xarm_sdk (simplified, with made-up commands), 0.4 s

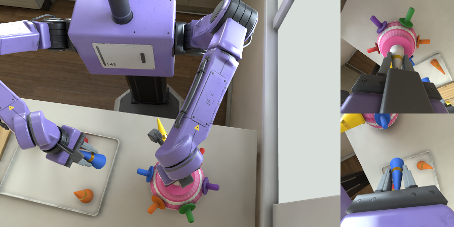R 485 -66 178, 7 35 -93, 95 -31 -5, 31. L 530 197 217, 1 1 -100, 52 -86 0, 33. Base. Camera 642 190 927, -38 -3 -93, -5 100 -1
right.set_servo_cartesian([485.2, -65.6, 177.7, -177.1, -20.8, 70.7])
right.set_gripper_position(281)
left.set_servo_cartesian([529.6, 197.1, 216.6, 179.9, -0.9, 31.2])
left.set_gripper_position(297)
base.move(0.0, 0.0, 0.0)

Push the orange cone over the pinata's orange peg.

right.set_servo_cartesian([494.7, -28.3, 182.4, -177.3, -40.2, 76.1])
right.set_gripper_position(238)
left.set_servo_cartesian([529.0, 197.0, 208.5, 180.1, -0.2, 31.2])
left.set_gripper_position(210)
